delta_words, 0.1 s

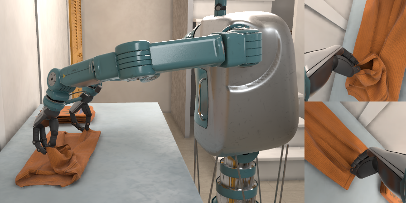R -256 433 1463, 27 96 1, -96 27 -2, 0, tips 16 42 122, 21 56 125, 4 55 124. L -314 409 1147, 14 95 -28, 84 -26 -48, 0, tips 16 -43 122, 21 -56 124, 4 -56 124. Base. Camera 1247, 0 22 98, 100 -1 0

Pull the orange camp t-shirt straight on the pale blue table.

R left 2 down 2 tipaway 0t501507497i500495498m500499500 L left 4 down 5 tipaway 1 tipright 1t501495498i499504499m500500500
